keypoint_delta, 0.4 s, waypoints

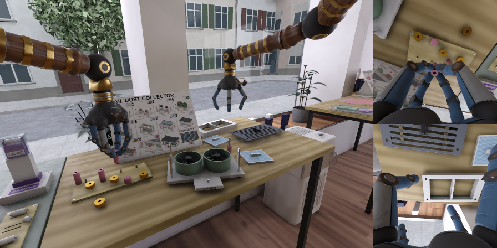R 241 244 1037, 0 100 0, -98 0 22, 111, tips 0 -65 179, 146 0 158, 0 66 179, -146 0 158. L -271 271 566, 0 100 0, 0 0 -100, 14, tips 0 17 178, 18 0 178, 1 -17 178, -16 0 179. Base. Camera 378, -2 31 95, 100 6 0

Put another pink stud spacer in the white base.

R500500500505501499496501501t500500500i501500499m500501500r500500500 L588461479500500513500501485t500491495i487499493m498513493r514501492 B500500500
